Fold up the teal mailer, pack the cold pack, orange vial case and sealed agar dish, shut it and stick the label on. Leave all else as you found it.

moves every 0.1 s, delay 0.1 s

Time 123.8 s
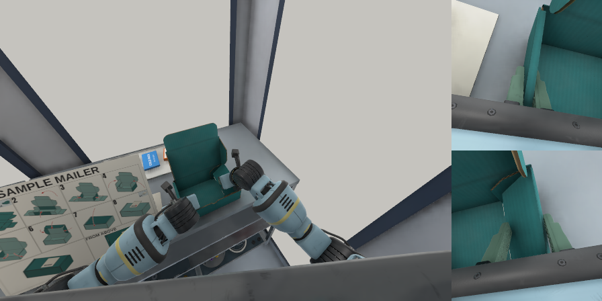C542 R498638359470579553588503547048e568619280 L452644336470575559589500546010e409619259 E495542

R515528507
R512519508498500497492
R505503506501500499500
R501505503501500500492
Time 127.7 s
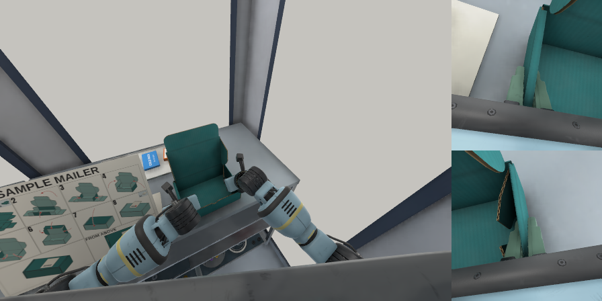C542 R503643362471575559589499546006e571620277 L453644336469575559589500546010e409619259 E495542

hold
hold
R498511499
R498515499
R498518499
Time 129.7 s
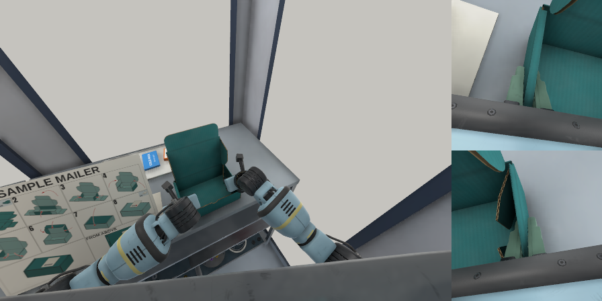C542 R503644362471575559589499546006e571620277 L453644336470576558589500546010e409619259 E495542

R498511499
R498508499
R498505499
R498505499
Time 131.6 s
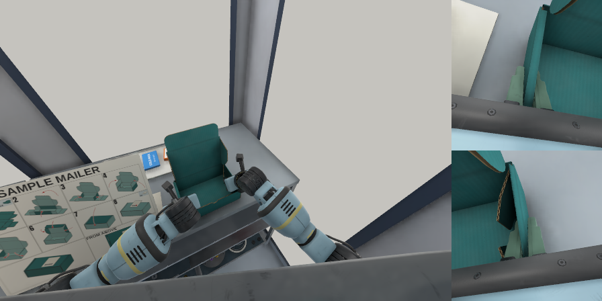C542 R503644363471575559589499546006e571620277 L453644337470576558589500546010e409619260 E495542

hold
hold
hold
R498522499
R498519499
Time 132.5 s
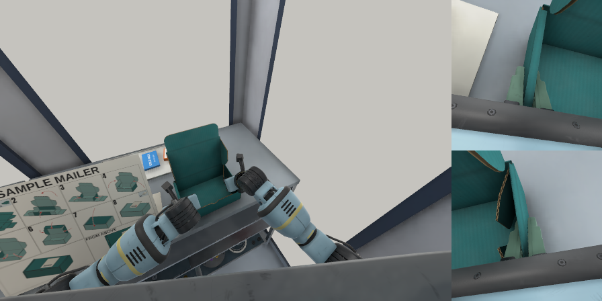C542 R503644362471576559589499546006e571620277 L453644336470575558589500546010e409619259 E495542

R497505499
hold
hold
hold
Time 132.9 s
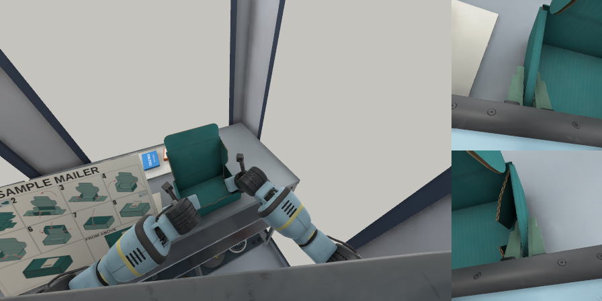C542 R503643362471575560589499546006e571620276 L453644336469575559589500546010e409619259 E495542

R499503500501499504500 L504510503
R500500500500499506500 L504509503
R502500501498499510500
R501501502495499515500 L503509502
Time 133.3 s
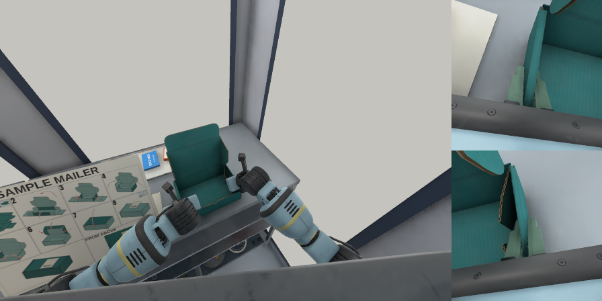C542 R504643362466574558589505546006e573620275 L453644336469574560589500546010e409619258 E495542

R501502501493499517500 L502509502502499500500
R502502501493499516500
R502503501493499516500
R501503501492499516500
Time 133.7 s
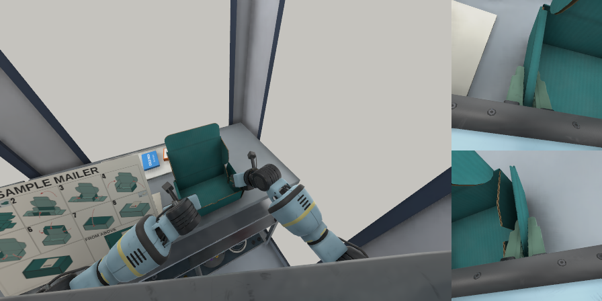C542 R505643363447569549584533544006e577620275 L453644336469574560589500546010e409619259 E495542

R501504501492500516500
R501504501492500516500
R502504501492500517500
R501504501492500516508
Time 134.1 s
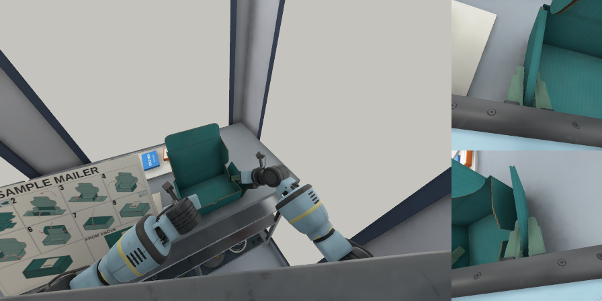C542 R507644364432561541573556538006e579620274 L453644336470574559589500546010e409619259 E495542

R501504501492500516500
R501504501493500515500
R500503501496500510500
hold
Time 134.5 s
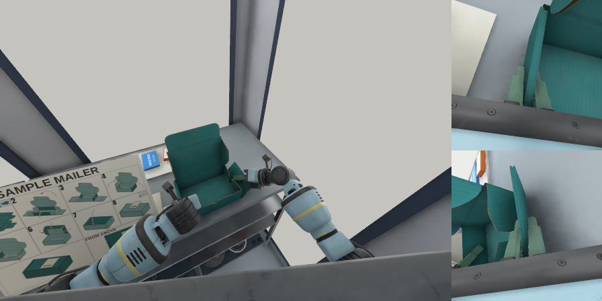C542 R508645364423553536563570533006e579620274 L453644336470575559589500546010e409619259 E495542

R498502500500501502500
hold
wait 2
R497502500500500501515
hold
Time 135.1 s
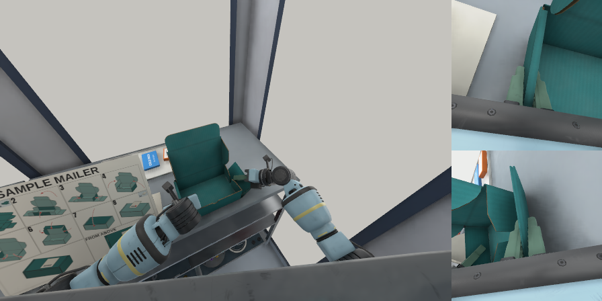C542 R508645364423552536563570533009e579620274 L453644336470575559589500546010e409619259 E495542

hold
hold
R501502501499500500500
R504502501497498500500
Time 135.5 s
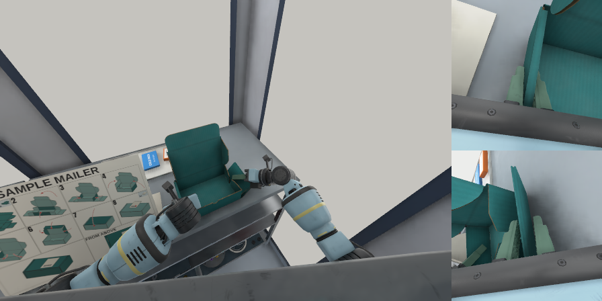C542 R508644364423553535563571533021e579620274 L453644336470575559589499546010e409619259 E495542

R508501502496496499500
R510500503495496499500
R509499503495495499500
R509500503495494498500
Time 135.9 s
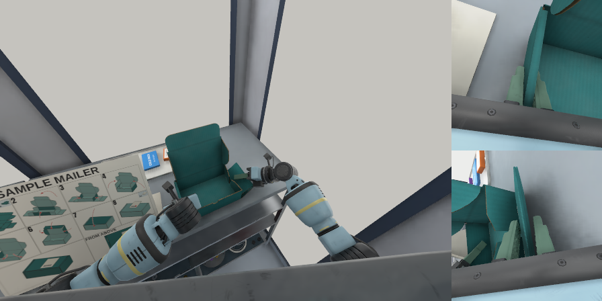C542 R511644365421555528562572532021e580617279 L454644336470575559589499546010e409619259 E495542

R509500504494494497500
R508500505494494497500
R508499505494493496500
R508500504493492496500
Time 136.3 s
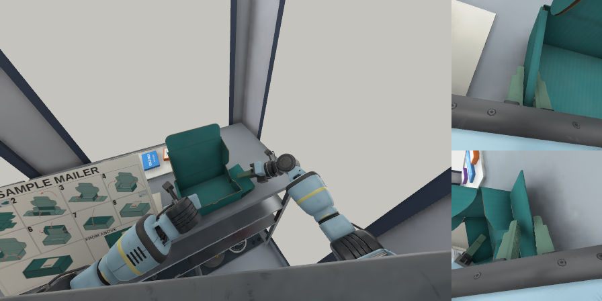C542 R514644366422560515562572532022e581612286 L454644336470575559589499546010e410619259 E495542

R507500504492491496500
R507499504493491495500
R505498504495494495500
R503500502497497497500
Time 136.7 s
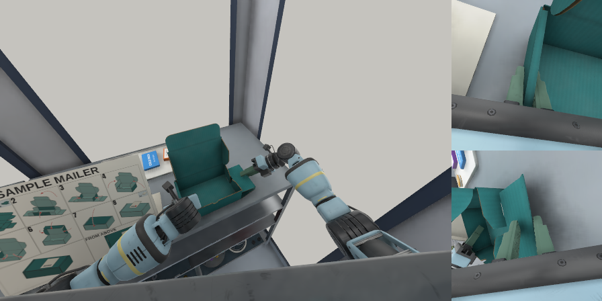C542 R518643368426567498563571532022e578604295 L454644336470575559589499546010e409619259 E495542

hold
hold
hold
R502502501
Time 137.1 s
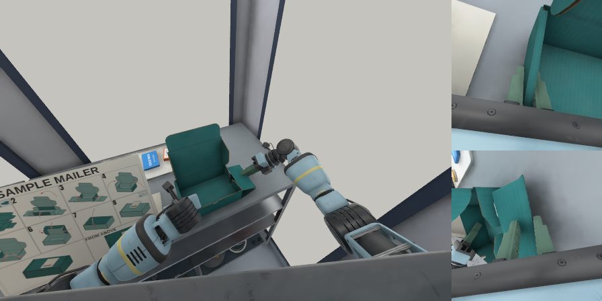C542 R518643368426567497563571532021e578604296 L454644336470575559589499546010e409619259 E495542

R505502502
R506502503
R506502503
R506502503
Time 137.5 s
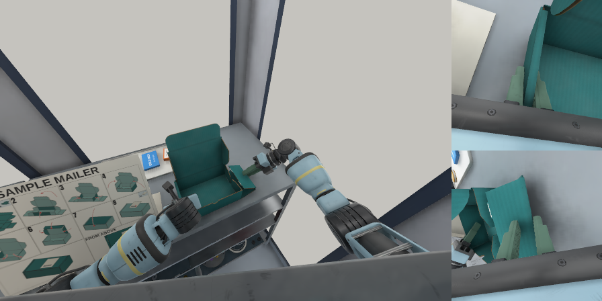C542 R520643369426567497563571532021e579603296 L454644336470575559589499546010e409619259 E495542

R505501503
R502499502
R500498500
R499497499
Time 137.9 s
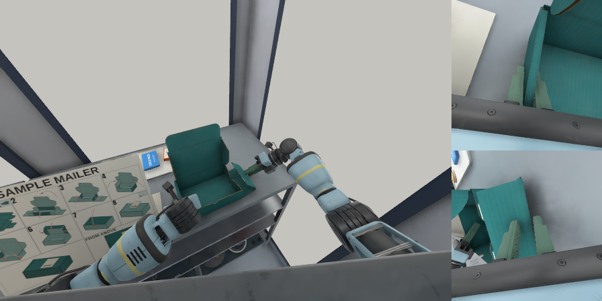C542 R521642369426567497563571532021e579603296 L454644336470575559589499546010e409619259 E495542

R498497499
R498497500
R498498500
R498497500
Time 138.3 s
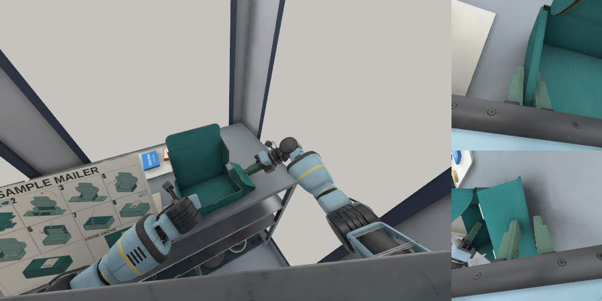C542 R520641369426567497563571532021e579603296 L454644336470575559589499546010e409619259 E495542

R498497500
R497497500
R497497499
R497497499
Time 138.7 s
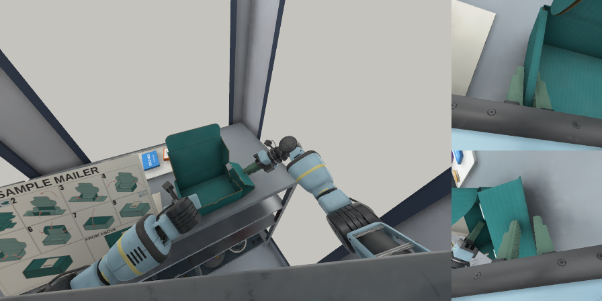C542 R519639368426567497563571532021e580603296 L454644336470575559589499546010e409619259 E495542

R498498499
R499496500
R502494502
R505493504
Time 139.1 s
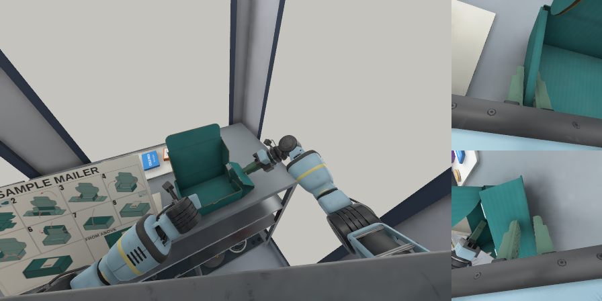C542 R519637368426567497563571532021e580603296 L454644336470575559589499546010e410619259 E495542

R508495504
R506498503
hold
hold
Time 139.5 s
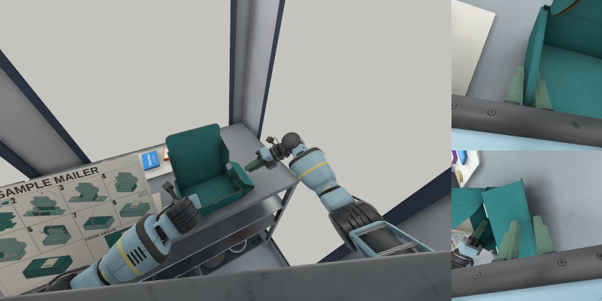C542 R521635369426567497563571532021e581602297 L454644336470575559589499546010e409619259 E495542

hold
R500501501500500500525
hold
hold
hold
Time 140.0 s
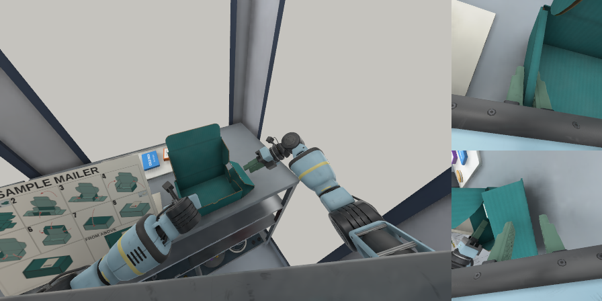C542 R521635369426567497563571532046e581602297 L454644336470575559589499546010e410619259 E495542

R497502499500500501500
R493505495499500503500
R489505493498501503500
R487503493
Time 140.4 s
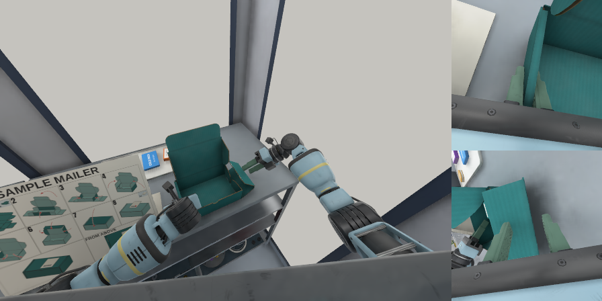C542 R519637368424565497561573531046e580604295 L454644336470575559589499546010e410619259 E495542

R488500494500500500500
R490498496501500499500
R493497497501500497500
R494496498502500496500
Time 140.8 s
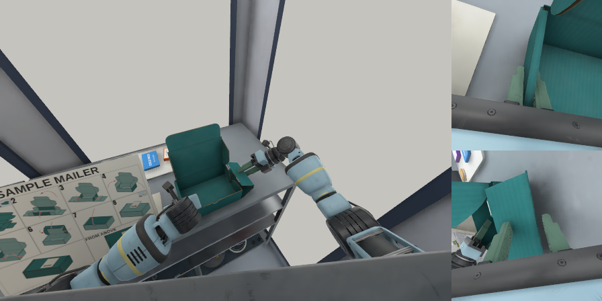C542 R515636365425566497562572531046e579605294 L454644336470575559589499546010e410619259 E495542

R494496498503500495500
R494496498503501495500
R496497498502501497500
hold
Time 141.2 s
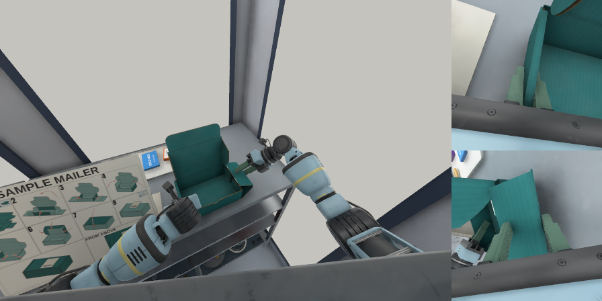C542 R512634364430571501567566534047e580606293 L454644336470575559589499546010e409619259 E495542

hold
hold
R495500500503501497500
R491498499505502494500
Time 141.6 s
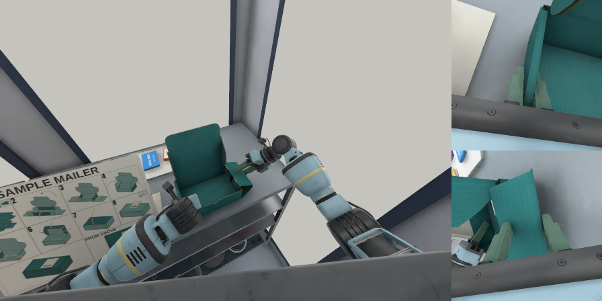C542 R512634364430572502568565534047e580606293 L454644336470575559589499546010e409619259 E495542

R489497497506502494500e503502498
R489498496507502494500
R489499495507502494500
R489499495507502494500
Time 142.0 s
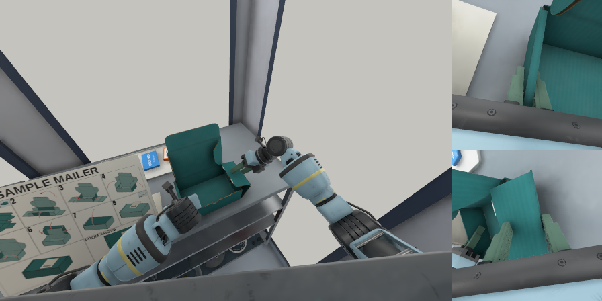C542 R508632362438578512575554538047e581607292 L453644336470575558589500546010e410619259 E495542

R489500495506502494500
R489501496506501494500
R490501497506501494500
R491502496506501493500
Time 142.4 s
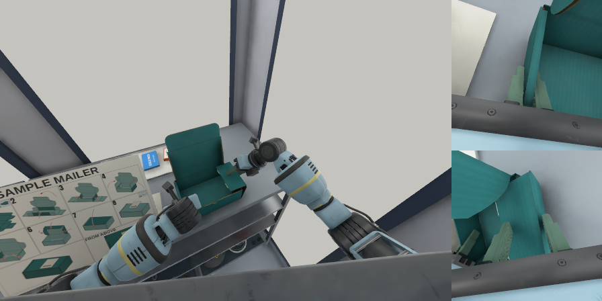C542 R504632360446581521581543541046e580608291 L454644336470575559589499546010e410619259 E495542

R492503496506501492500
R492504497506501492500
R494503498504501495500
hold
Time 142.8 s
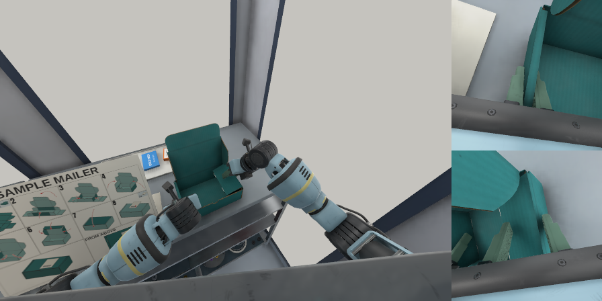C542 R501633359456585531586529543047e578608291 L454644336470575559589499546010e410619259 E495542

hold
hold
R499503500500499500500
R498505500503500498500
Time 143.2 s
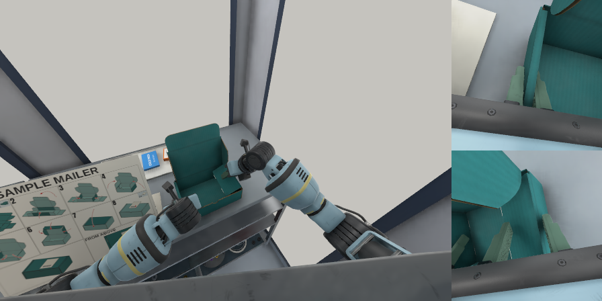C542 R501633359457585531586528543047e578608291 L454644336470575559589499546010e410619259 E495542

R498507501504500496500
R498507501504500496500
R498507501504500496500
R498507500504500496500
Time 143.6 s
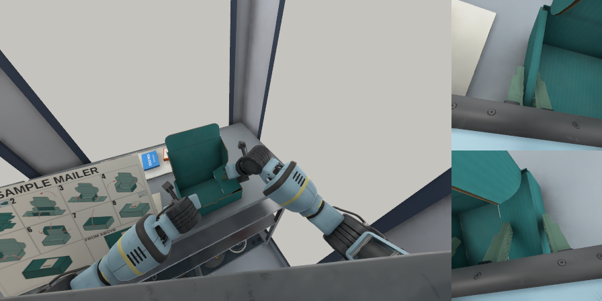C542 R500635359463585538588519544047e577609290 L454644336470575558589499546010e410619259 E495542

R498507500504500496500
R498507500504500497500
R498508500504500497497
R499508500503500497509
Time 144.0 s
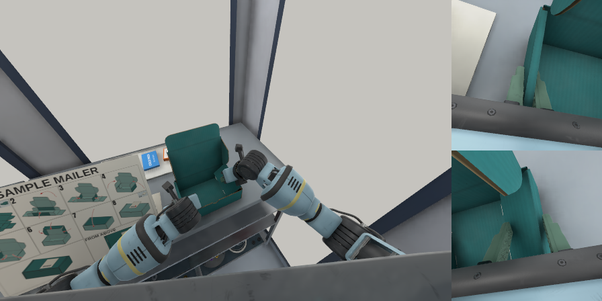C542 R500637359468584544589510545047e577610289 L454644336470575558589499546010e410619259 E495542

R499508500502500498500
R499508500502500498500
R499509500503500497490
R499508500503500498500
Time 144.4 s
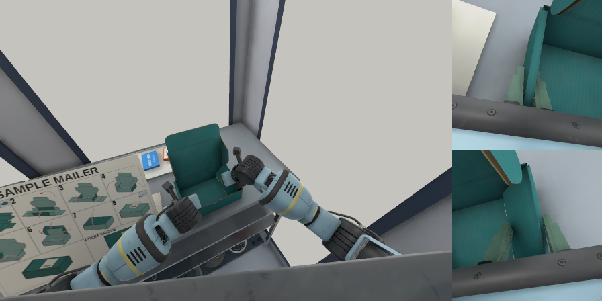C542 R500640359472583549589504545042e576611289 L453644336470576558589499546010e410619259 E495542

R497508499501500499504
R496510498500499499500
R499508500
R500508500500500500500
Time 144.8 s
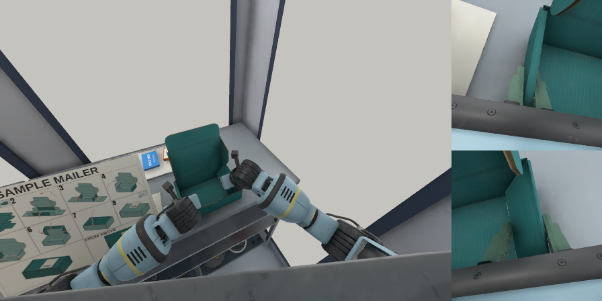C542 R500642359474582551589500545047e576612288 L454644336470575558589499546010e410619259 E495542

R499507500500500500500
R499505500500500500497
hold
hold
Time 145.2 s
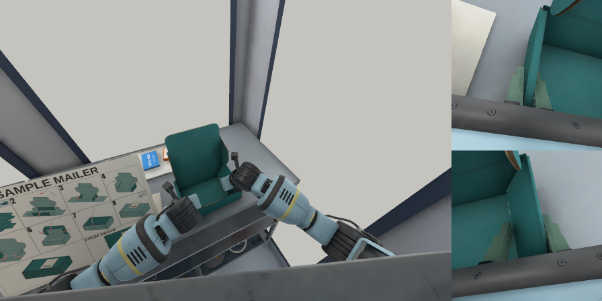C542 R500643359474582552589500545045e576612287 L453644336470575558589500546010e410619259 E495542

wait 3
R503503501499500500492
R506504503
R509505505
R509504505500500500492
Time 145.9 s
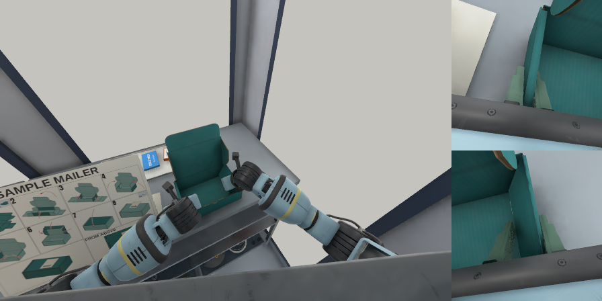C542 R501644360474582551589500546037e577612287 L454644336470575559589499546010e410619259 E495542

R507504504
R506506504500501500492
R505508504
R503509503500500500492
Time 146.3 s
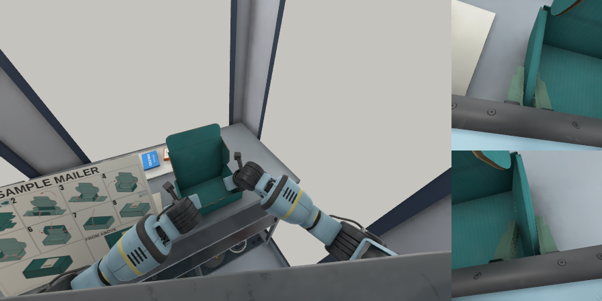C542 R503645361474582551589500545024e578612287 L454644336470575559589499546010e410619259 E495542

R503509503 L500508500
R502508502501500500492
R502508502
R501508501500499500492
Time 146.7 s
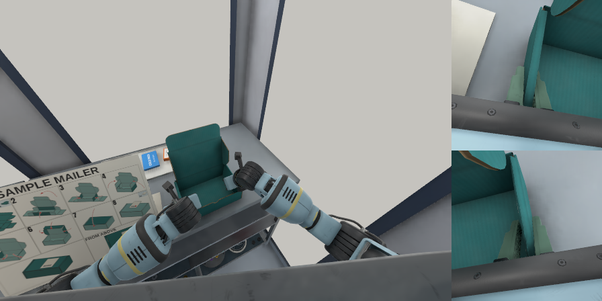C542 R503645361475582551589500545017e578612287 L454644336470575559589499546010e410619259 E495542

hold
hold
R499507501501500501494
hold
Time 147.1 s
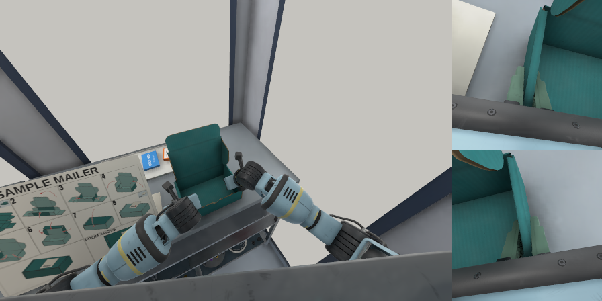C542 R504645361475582551589500545011e578612287 L454644336470575559589499546010e409619259 E495542

R498507500
hold
R497507500501499500496
hold
